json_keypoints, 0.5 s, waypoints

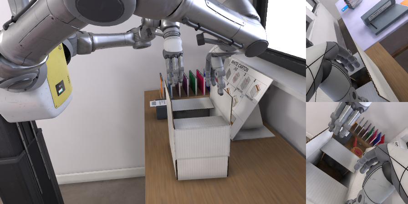R 647 -165 1124, 0 0 -100, 3 100 0, 69, tips 12 8 133, 25 93 136, 6 94 135, -12 94 131. L 534 -4 1119, 1 0 -100, 3 100 0, 69, tips 12 -8 134, 25 -94 136, 7 -94 136, -11 -94 131. Base. Camera 429 -822 1365, 3 92 -38, 99 -7 -9
{"right": {"points": [647.8, -165.0, 1244.0, 645.9, -209.4, 1123.9, 648.8, -120.1, 1124.0], "thumb": [11.6, 7.8, 133.5], "index": [25.0, 93.0, 135.8], "middle": [6.3, 93.7, 135.1], "ring": [-11.6, 94.4, 131.0]}, "left": {"points": [533.0, -4.2, 1239.3, 535.2, 40.9, 1119.4, 532.2, -48.5, 1119.1], "thumb": [11.6, -8.1, 134.2], "index": [24.9, -93.8, 135.8], "middle": [6.5, -93.7, 135.5], "ring": [-11.2, -94.2, 131.5]}, "base": [0.0, 0.0, 0.000]}

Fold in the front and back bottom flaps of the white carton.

{"right": {"points": [721.5, -135.6, 1225.8, 719.7, -180.2, 1105.8, 722.8, -91.2, 1105.7], "thumb": [12.0, 7.7, 133.5], "index": [25.0, 93.2, 135.8], "middle": [6.2, 93.5, 135.1], "ring": [-11.6, 94.8, 131.0]}, "left": {"points": [463.0, -31.6, 1221.4, 464.4, 13.3, 1101.5, 461.2, -75.9, 1101.3], "thumb": [11.4, -8.3, 134.2], "index": [24.9, -94.0, 135.8], "middle": [6.5, -93.9, 135.6], "ring": [-11.3, -94.9, 131.7]}, "base": [0.1, 0.0, 0.000]}
